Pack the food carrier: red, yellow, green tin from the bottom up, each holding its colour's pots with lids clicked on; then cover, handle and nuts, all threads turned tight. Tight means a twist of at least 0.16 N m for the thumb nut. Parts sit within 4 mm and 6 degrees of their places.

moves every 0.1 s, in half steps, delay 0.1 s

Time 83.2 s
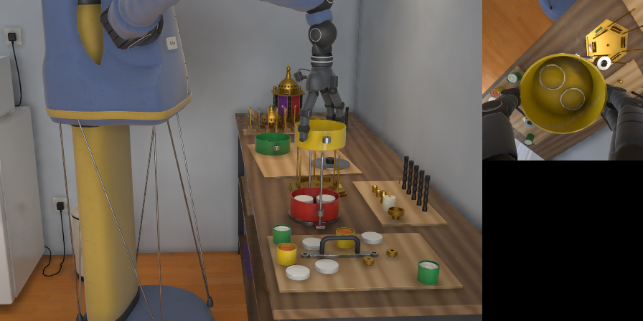C517 R556602664500600501566499575135t500421678i515578679m485579679e472488600

hold
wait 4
R490506507
R484518509
R485524507
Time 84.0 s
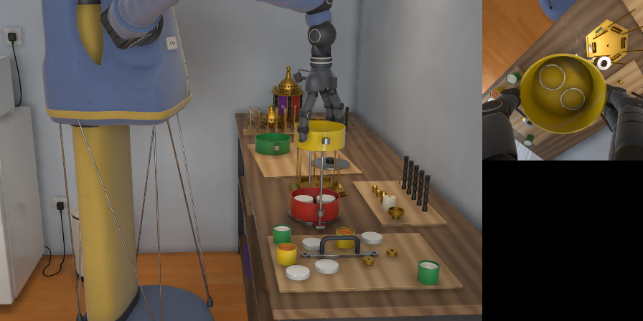C517 R555604665500600501566499575135t500421678i515578679m485579679e473488600

R495524504
R499524503
R499524503
R497524503e504512499
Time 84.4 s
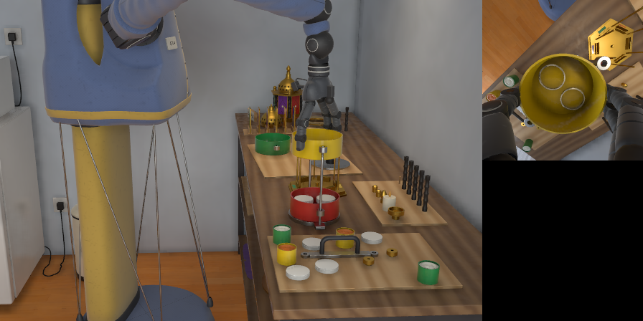C517 R554611665500600501566499575135t500421678i515578679m485579679e474492599

R497526503e506512500
R499538503e510520499
R499554503e511532495
R499570503e515540495
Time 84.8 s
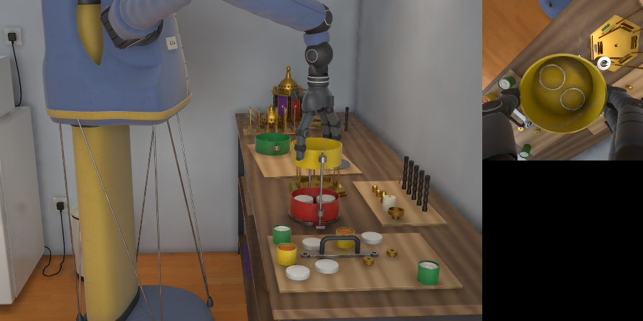C517 R554618665500600501566499575135t500421678i515578679m485579679e475494600

R499578503e521544500
R499572503e519540500
R497560503
R497540503
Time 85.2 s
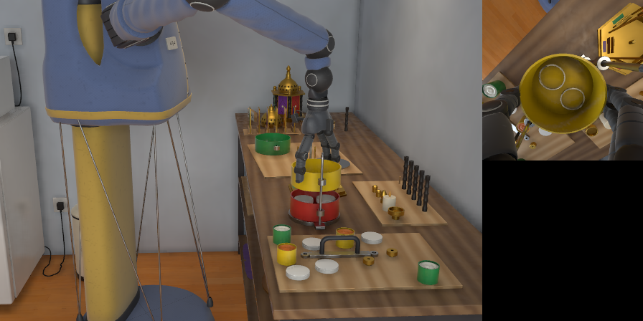C517 R554636665500600500566500575135t500421678i515578679m485579679e481503600

R497526503e500536492
R499516503t500529503m500473503e497538490
R498514501e498534492
R501506502e496520493
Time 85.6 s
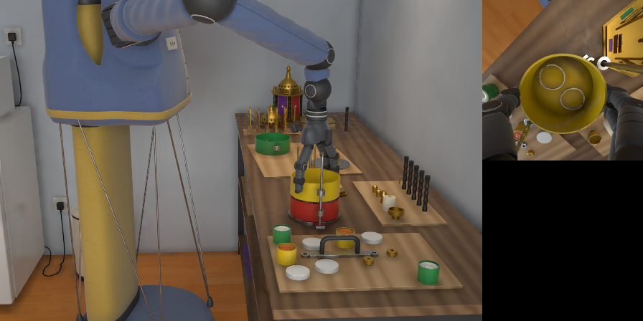C517 R554641665500600501566499575135t500420678i515578679m485579679e481508599

hold
R497498503
hold
Rt500522503i500481502m500480502
Rt500507501i500494501m500493501
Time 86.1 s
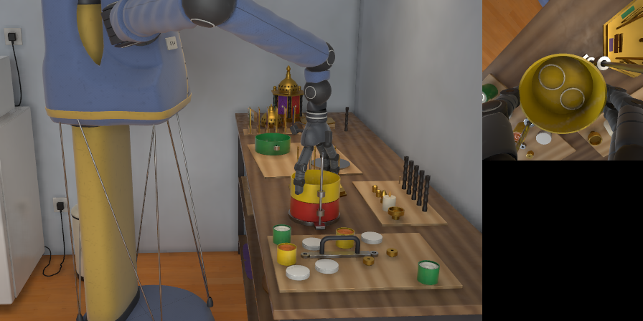C517 R554642665500600501566499575137t500419677i515578679m485579678e481510599

Rt500499500i500501500m500501500
R499498503t500498500i500502500m500502500
Rt500498501i500503501m500503501
Rt500497501i500504501m500504501
Rt500493500i500508500m500508500
Rt500492499
Rt500495499
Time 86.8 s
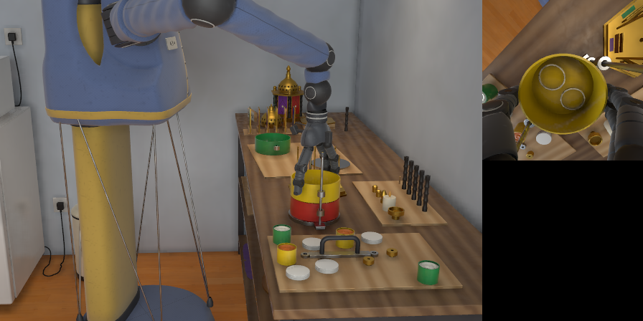C517 R554642665500600501566499575152t500412677i515587679m485587679e481510599

hold
R499492503i500501500
R499474503
R499450503
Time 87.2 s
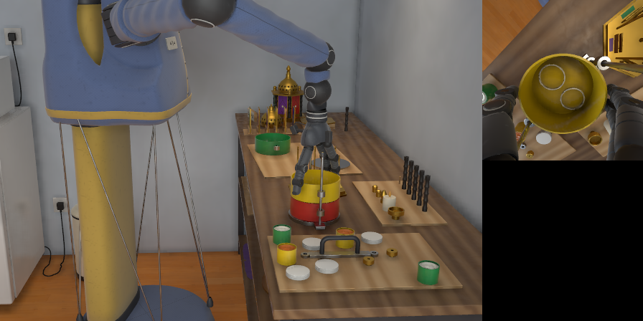C517 R554641665500600501566499575152t500408676i515589679m485589678e481510599

R499420503e480466496
R497400503e476456497
R498390501e474452498
R498394494t500505500i500497499m500496499e474456498
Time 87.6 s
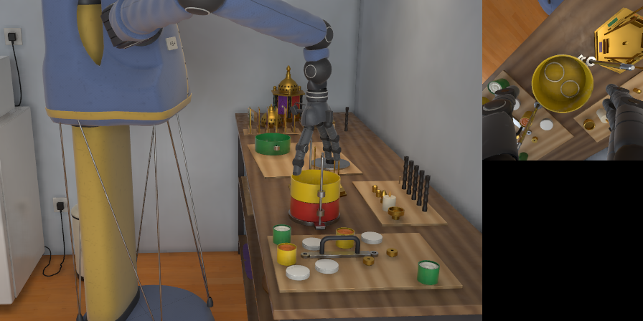C517 R554624665501600501566499575152t500408676i515590679m485589678e477503598

R500408466501498502500t500513500i500489499m500489499e463468490
R504428438501494502500t500512500i500489500m500489500e455482485
R513464414498492501500t500510500i500489500m500488500e459500481
R527494406498492501500t500507500i500488500m500488500e475510487
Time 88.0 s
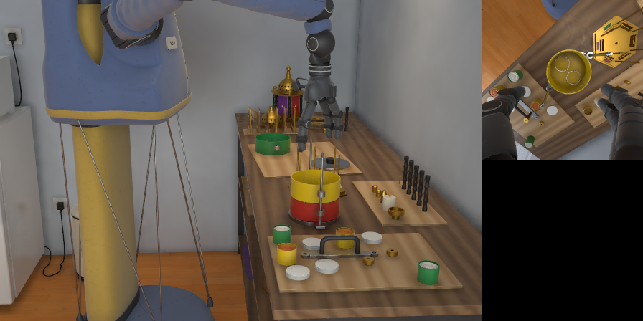C517 R555607656501600501564498577135t500421677i515579678m485578678e469496596

R545516409498490501500t500506500i500489500m500488500e499514496
R561524420498490501500t500505500i500489500m500488500e520514504
R570530430498490501500t500506500i500489500m500488500e540516513
R575532437497490499500t500507500i500489500m500488500e545514517
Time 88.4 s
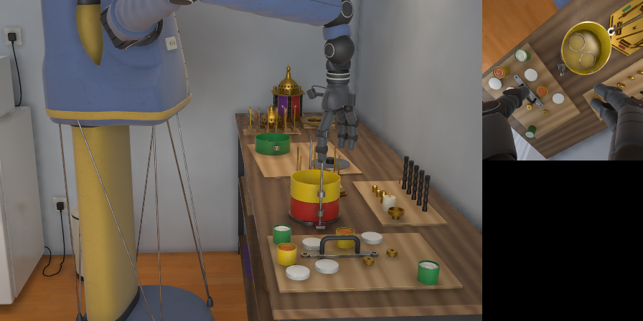C517 R565611637500600502558499581114t500428677i515565678m485564678e467498595

R577534438497492497500t500508500i500489500m500488500e551512522
R576538441497492497500t500509500i500488500m500488500
R566556448497492499500t500509500i500488500m500495500
R553574461497494499500t500509500i500495500m500495500
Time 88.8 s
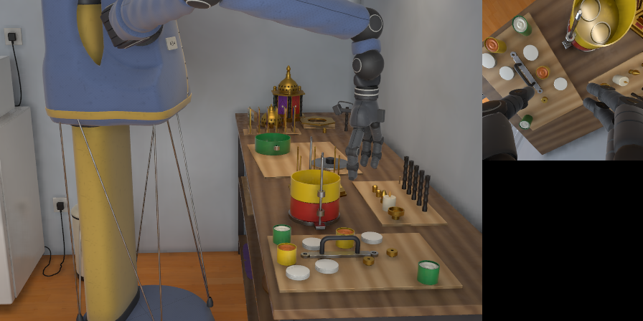C517 R581619623500600502553499585090t500438677i515551678m485549678e478500599

R533592479t500509500i500495500m500496500
R514598491499498496500t500509500e530548508
R503590501t500504500i500499500m500499500e520552502
R497574505t500506499i500493499m500493499e511564496
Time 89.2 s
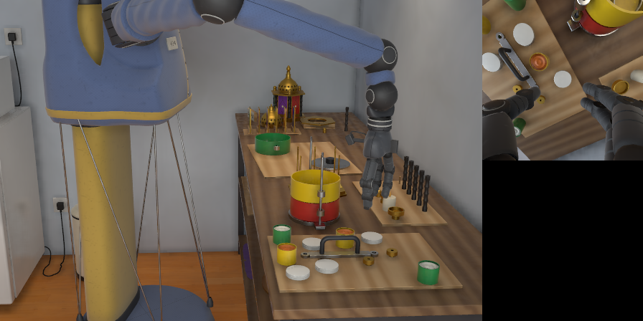C517 R587638618499600501551499586074t500449677i515546678m485545678e486508602

R497552505t500503500i500499500m500499500e507556496
R499530503t500506499i500495499m500495499e506538498
R499512504t500502500i500502500m500502500e507518502
hold
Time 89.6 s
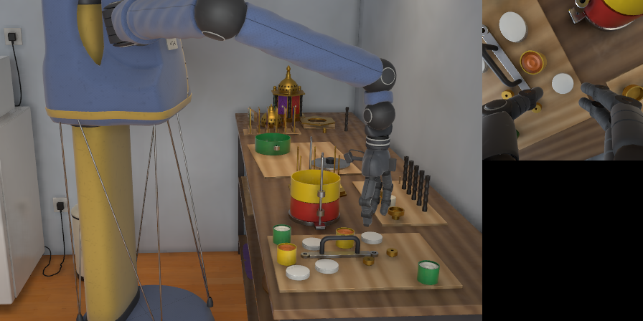C517 R587649618500600501551499586065t500454676i515542678m485542677e488518601

hold
hold
R499496503
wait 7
R498496501
hold
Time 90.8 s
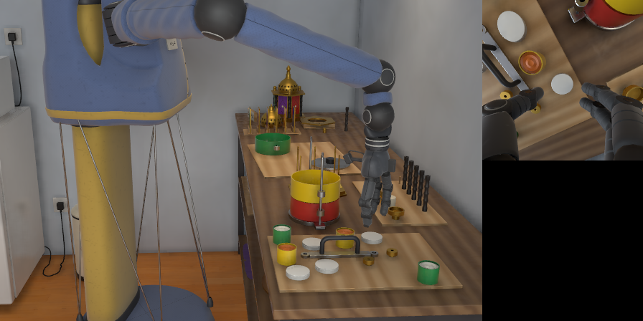C517 R587649619501600501551499586068t500454676i515544678m485544678e487518601

hold
hold
R498516501
R498534501
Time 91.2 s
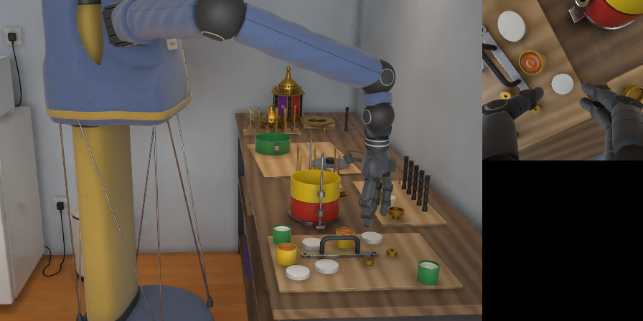C517 R587649619501600501551499586068t500454676i515544678m485544678e487518601

R498548501
R498546501
R498536501
R496524501
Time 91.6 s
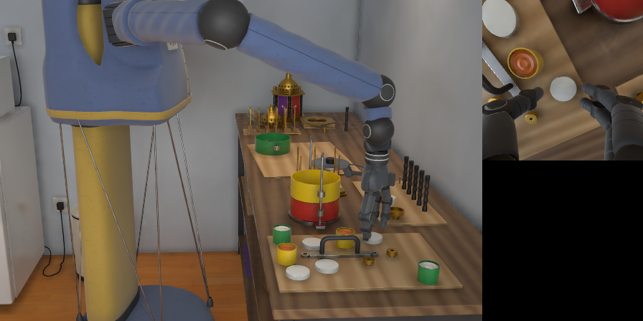C517 R587659618500600501550499586068t500454676i515544678m485544678e489523602

R497516503
R497512503
R499506503
hold
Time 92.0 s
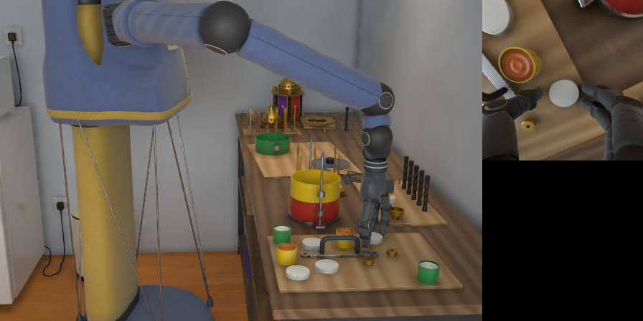C517 R587663618501600501551499586068t500454676i515544678m485544678e490526602

hold
R498498501
R498496501500500500500t500504500i500496500m500496500
Rt500512500i500488500m500488500
Rt500512500
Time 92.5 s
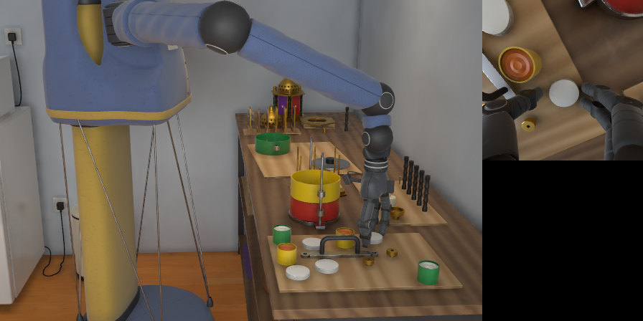C517 R587663618500600501551499586064t500455676i515542678m485542678e490526602

Rt500512500i500488500m500489500
Rt500504500i500498500m500499500
Rt500503499
R499496503t500504498i500498499m500499499
R499486503t500505499i500495499m500495499
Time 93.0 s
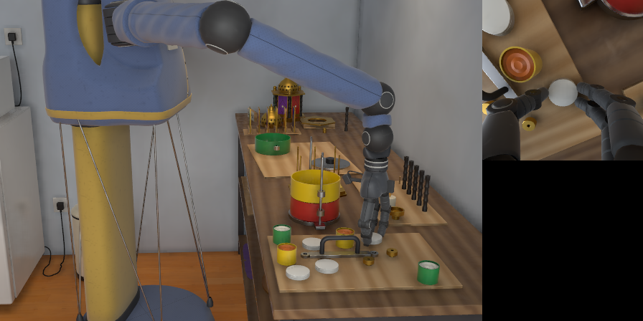C517 R587663618500600501551499586049t500463677i515535678m485535678e490526602

R496470501500502500500e497488499
R484446495500508500500e482474491
R468432485500516500500
R451438471500528500500
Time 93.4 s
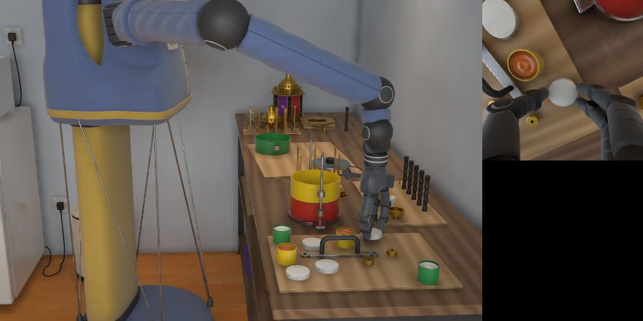C517 R585656617501600501554499584048t500463677i515534678m485534678e485521599

R440454462500534500500
R441472464500534500500
R451480471500528500500
R465488482501520502500
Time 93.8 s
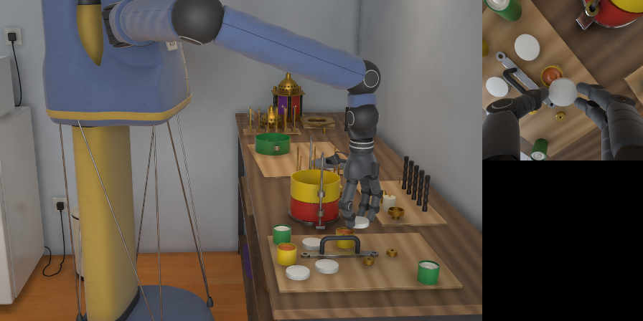C517 R574648610501600500570499571048t500463677i515534678m485533678e474520594

R478494490501512502500
hold
hold
hold
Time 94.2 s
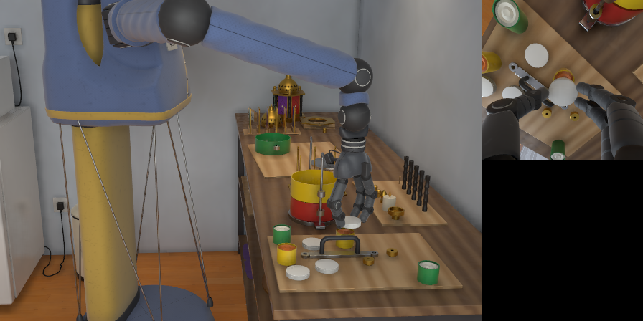C517 R570647607501600501577499564048t500463677i515534678m485533678e469520591

hold
R496496501
hold
hold
hold
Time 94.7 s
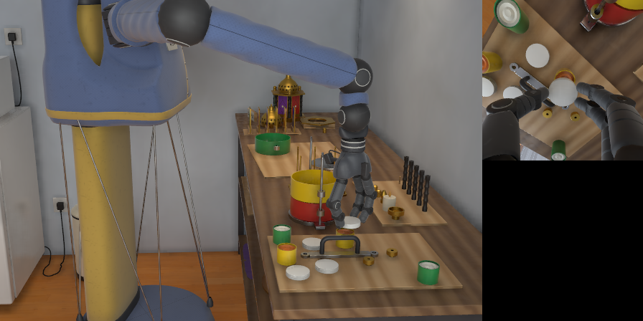C517 R569647607501600501577499564048t500463677i515534678m485533678e468520591

R493506513
R488516523e504508501
R488520521e504508501
R492520515e507510502
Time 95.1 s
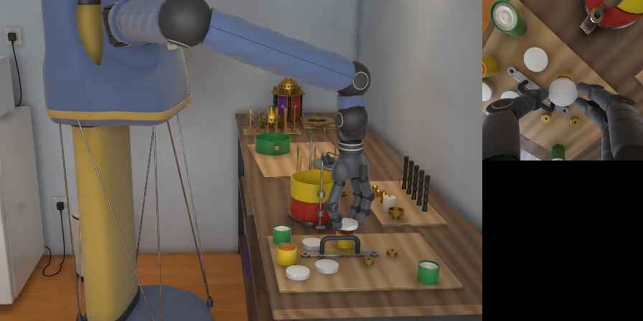C517 R568649610500600501577499564048t500463677i515534678m485533678e469521591

R496518508
R499514503
R499512503
R499510503
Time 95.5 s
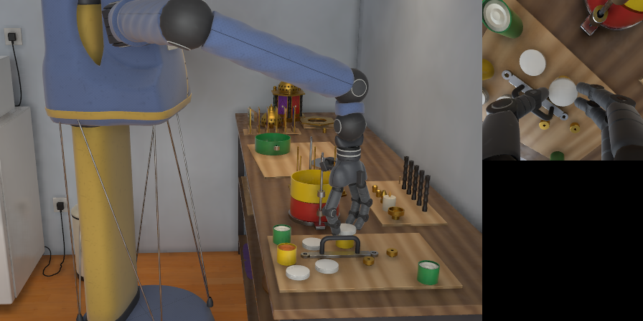C517 R567653610500600501577499564048t500463677i515534678m485533678e469522591

R499504503
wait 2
Rt500503500i500498500m500499500
Rt500499500i500501500m500499500
Rt500498500i500502500m500502500
Rt500497500i500503500m500503500
Rt500497500i500504500m500504500
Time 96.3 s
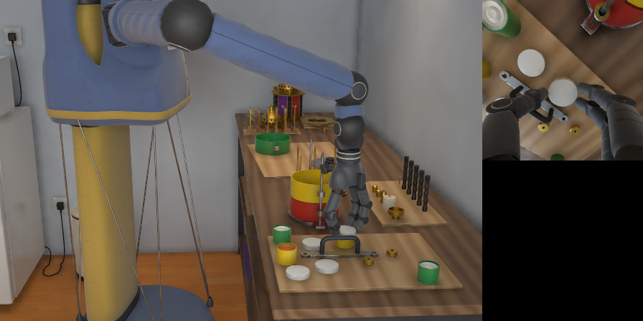C517 R567655611500600501577499564051t500462677i515536678m485535678e470523591

Ri500503500
hold
hold
R498488501m500501500
R496476501
